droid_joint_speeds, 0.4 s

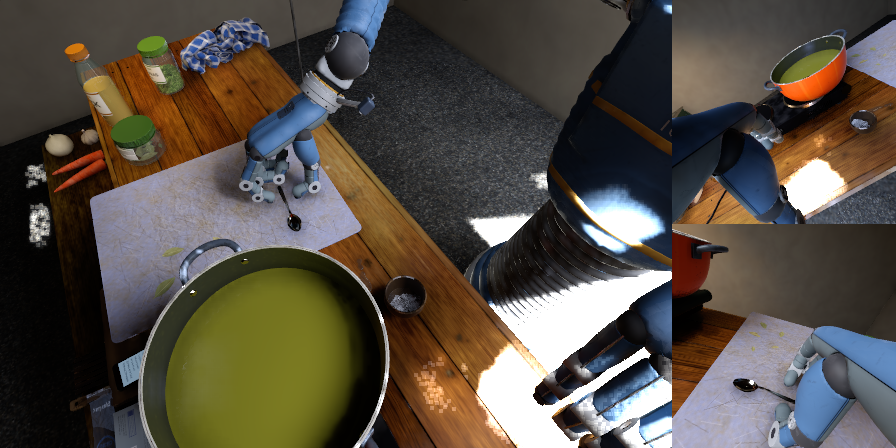R joints 119 49 45 99 -124 -35 92, 832 -353 10, 21 22 -95, 95 -26 16, 19, tips 29 42 176, 31 106 179, 11 70 120, -19 65 107. L joints 152 35 39 117 -85 -50 71, 643 213 189, 0 0 -100, -100 0 0, 154, tips 27 17 196, 37 -167 198, 7 -168 200, -22 -169 194. Torso joints 283. Camera 958 172 649, -24 -52 -82, -87 50 -6

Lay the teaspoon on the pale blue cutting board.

[0.17, 0.02, -0.01, 0.04, 0.21, -0.06, -0.16, 0.88, 0.000, 0.000, 0.000, 0.000, 0.000, 0.000, 0.000, 0.000, 0.000, 0.000, 0.000, 0.000, 0.01, 0.00, 0.00, 0.01, 0.00, 0.00, 0.00, 0.00, 0.000, 0.000, 0.000, 0.000, 0.000, 0.000, 0.000, 0.000, 0.000, 0.000, 0.000, 0.000, 0.000]
